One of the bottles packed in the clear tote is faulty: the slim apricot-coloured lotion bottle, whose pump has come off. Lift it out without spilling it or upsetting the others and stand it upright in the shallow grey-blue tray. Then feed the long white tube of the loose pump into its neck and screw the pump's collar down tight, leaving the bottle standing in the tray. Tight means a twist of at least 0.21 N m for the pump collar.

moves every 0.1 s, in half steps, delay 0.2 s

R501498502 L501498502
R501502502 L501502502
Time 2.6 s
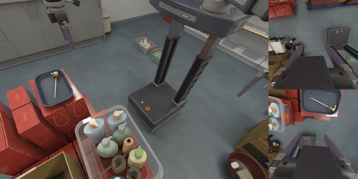C550 R426588390500600500441500581080e444525407 L609588313500600500441500580080e608525338

R500512500e500514500 L501512502e500514500
R498526501e500528500 L498526501e500528500
R498540501e500540500 L498540501e500540500
R499552502e500546500 L498552501e500546500
R501562502e500550500 L501562502e500550500
R501560502e500548500 L501558502e500548500
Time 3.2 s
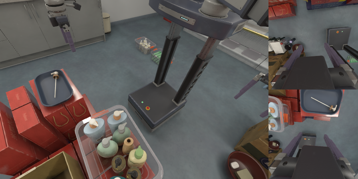C550 R426592390500600500441500581080e444530407 L609592313500600500441500580080e608530338

R500560500e500548500 L501558502e500548500
R500560500e500548500 L500560500e500548500
R501558502e500548500 L500558500e500548500
R501560502e500548500 L499558502e500548500
R499560502e500548500 L499560502e501548502
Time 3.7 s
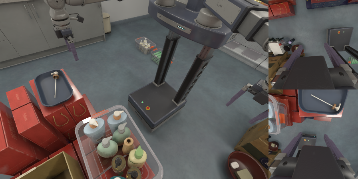C550 R426605390500600500441500581080e444542407 L609605313500600500441500580080e608542338

R498562501e500548500 L499560502e500548500
R498560501e500548500 L500560500e500548500
R501556502e500548500 L500556500e500548500
R501546502e501548502 L500546500e500548500
R501532502e500534500 L501532502e500534500
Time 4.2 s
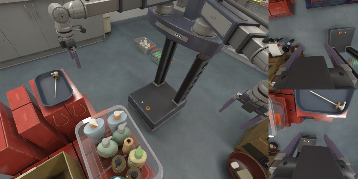C550 R425617390500600500441500581080e444555407 L609618313500600500441500580080e608555338

hold
hold
hold
hold
R503500510496496501500 L491498498494498500500
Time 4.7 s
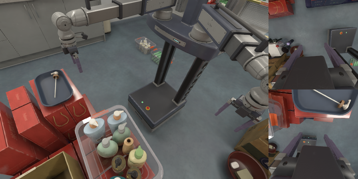C550 R426624390500600500441500581080e445561407 L609624313500600500441500580080e608561338

R508498521490492503500 L482498496488494501500
R514498536484486502500 L472496495480492501500
R518494545481482505500 L464492491474488503500
R522492552479480508500 L458488489470486504500
R526490557476478511500 L451484486467484507497
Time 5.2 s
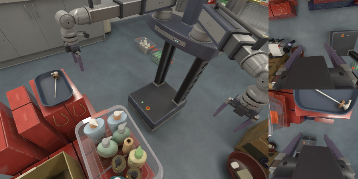C550 R427624394499600494437504577080e447562414 L606624312500600493438505578080e606562341

R525486564475478513500 L446478485465484509500
R526484566475478515500 L440476485466482513495
R525482564476480517500 L426478485476478517500
R523478564476482519500 L409482485483474521500
R523476564477484523500 L400482483486474525500
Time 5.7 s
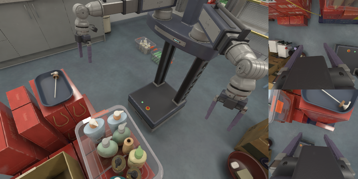C550 R433622408492596474423511563080e459561438 L594620308496594466427521565075e598561355

R523474564480486524500 L401480485486476526497
R522474560483488523500 L403478485487476528500
R518474553485492521500 L403478485487476530500
R513480540488494518500 L401484485495476528500
R510484530493496514500 L397492486503476528496
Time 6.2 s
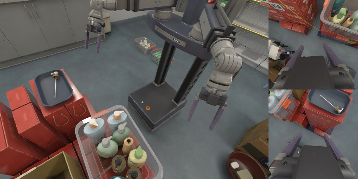C550 R439616424480587455413506550080e474561463 L570616305487587452412512545072e585561359

R504490515 L393496487510474528500
R502496506499500502500 L391498488512474528500
L391498488512474528500
L393500487513474525496
L402506491518476520500
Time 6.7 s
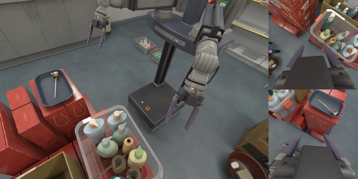C550 R442613430473582449412500547080e481561472 L544614301478584450404489524068e568561355

L413514492524478512500
L429522496530482504500
L441528497532484497500
L451528501535484491500
L452524500534484487497
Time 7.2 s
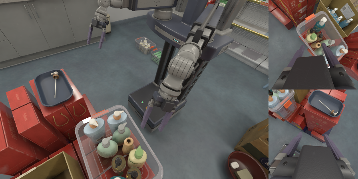C550 R442613430473582449412500547080e481562472 L521617299476588460404474500064e550562345

L453520502534484487500
L455516502533486485500
L459510503529486484500
L463506502525486485500
L473502501520488488500
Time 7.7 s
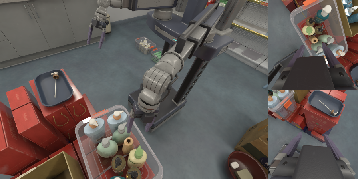C550 R442613430473582449412500547080e481562472 L509623299489598485403486481064e530562329

L480500501516492490500
L490498501509496494496
L496498501
hold
hold
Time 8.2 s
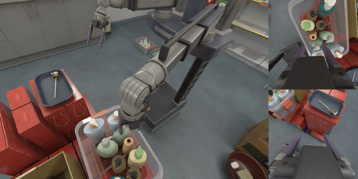C550 R442613430473582449412500547080e481562472 L502624299500600500404500472060e517562320

hold
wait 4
R500504500e500506500 L500504500e500506500
R500516500e500518500 L500516500e500518500
R500530500e500532500 L501530502e500532500
R501542502e499542498 L501542502e500542500
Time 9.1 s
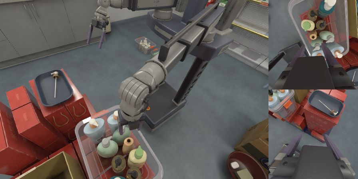C550 R442613430473582449412500547080e481562472 L503624299500600500404500472060e518562320

R502554501e497546497 L500552500e500546500
R502560501e496550493 L500560500e500550500
R500558500e496548493 L500560500e500548500
R500556500e497548497 L501560502e500548500
R501554502e498548499 L501558502e500548500
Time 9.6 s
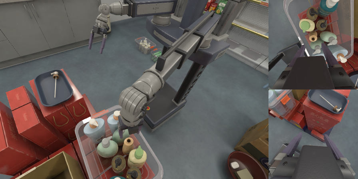C550 R442624430474583450412500547080e481572471 L503635299500600500404500472060e518572320

R501556502e498548499 L501560502e500548500
R501554502e498548501 L500558500e500548500
R500554500e498548499 L500560500e500548500
R500554500e499548498 L500560500e500548500
R500556500e498548499 L500560500e500548500
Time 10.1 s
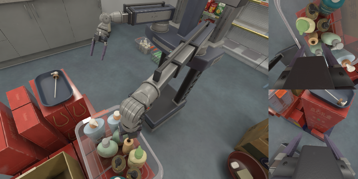C550 R442637430474583451412500547080e481584471 L503647300500600500404500472060e518584320

R500554500e499548498 L500558500e502548499
R501552502e500548500 L500558500e502548499
R501548502e501548504 L501552502e502548499
R501536502e503542505 L501540502e502542499
R500522500e503526503 L501524502e500526500
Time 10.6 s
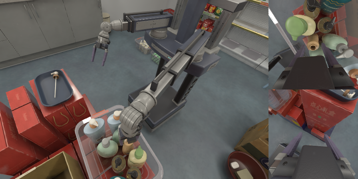C550 R442649430474583451412500547080e481597471 L502660299500600500404500472060e518597320

hold
L500498500
hold
hold
hold
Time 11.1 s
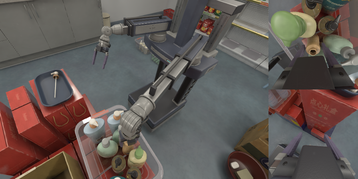C550 R442654430473582449412500547080e481603472 L503666300500600500404500472060e518603320

L500498500500500500460
L500498500500500500460
L501498502500500500460
hold
L501498502500500500460
L500498500500500500460
L500498500500500500490
L500498500500500500490
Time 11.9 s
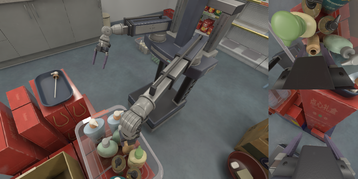C550 R442654430473582449412500547080e481603472 L502666300500600500404500472048e518603320

L500498500500500500490
hold
hold
hold
hold
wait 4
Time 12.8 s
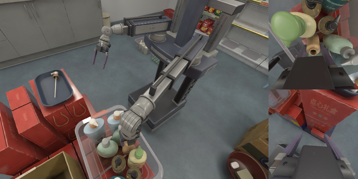C550 R442654430473582449412500547080e481603472 L502666300500600500404500472048e517603320

R500496500 L500496500
R500490500 L500490500
R501482502e500484500 L502482501e502484501
R501470502e500472500 L502470501e502472501
R501462502e500462500 L501460502e502462501
R500452500e500456500 L500448500e500456500
R502444499e503452503 L501442502e502452501
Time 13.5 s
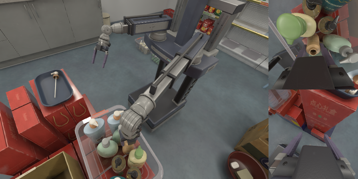C550 R442651430473582449412500547080e481600472 L503663300500600500404500472048e518600320

R502436501e506452507 L501434502e502452501
R501438502e503452505 L501434502e502452501
R501440502e501452504 L500434500e502452499
R500444500e500452500 L500436500e502452499
R501440502e501452502 L500432500e502452499
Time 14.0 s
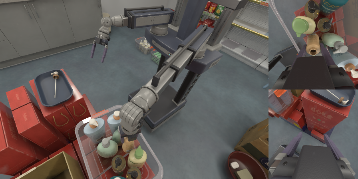C550 R442639430472581448412500547080e482588473 L503651300500600500404500472048e518588320

R501442502e501452502 L501432502e502452501
R501442502e501452502 L501432502e502452501
R502442499e500452500 L501434502e502452501
R500442500e500452500 L501434502e502452501
R501442502e500452500 L501434502e502452501
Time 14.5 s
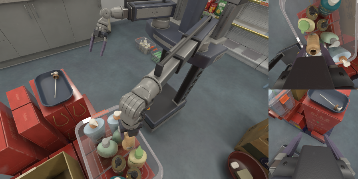C550 R442626430472581448412500547080e482576473 L503638300500600500404500472048e518576320

R501442502e501452502 L500434500e502452499
R502442501e500452500 L500434500e502452499
R500444500e500452500 L500434500e502452499
R500442500e500452500 L502434501e502452501
R501440502e501452502 L502432501e502452501
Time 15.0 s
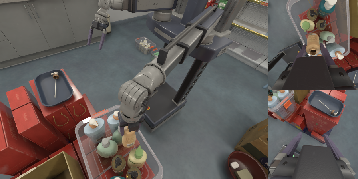C550 R442614430472581448412500547080e482563473 L502626300500600500404500472048e517563320

R501440502e502452501 L501432502e502452501
R501444502e500452500 L501434502e500452500
R500444500e499452498 L501436502e501452502
R502442499e500452500 L501434502e502452499
R501442502e501452502 L500434500e502452499
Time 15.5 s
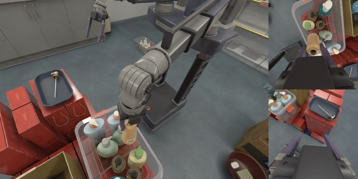C550 R442601430472581448412500547080e482551472 L503613300500600500404500472048e518551320

R501448502e499452498 L500440500e502452499
R501458502e497454495 L500450500e502454499
R500468500e497466495 L501462502e502466501
R501482502e499482498 L501478502
Re500496500
